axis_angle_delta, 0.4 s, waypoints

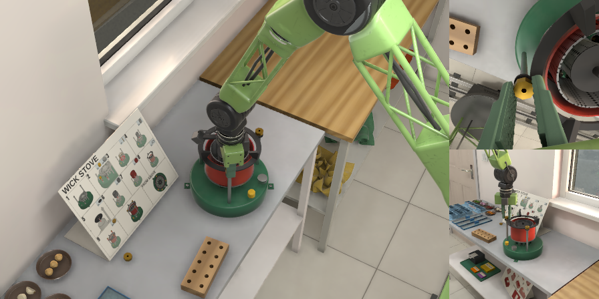R 760 -14 172, 0 0 -100, 65 -76 0, 20. Base. Camera 246 886 1445, 33 -57 -75, -86 -51 0

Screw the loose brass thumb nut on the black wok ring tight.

position: 0.1 0.0 0.1; rotation: 0.00 0.00 -1.00 38.8; gripper: 1.0
base: 0.0 0.0 0.1
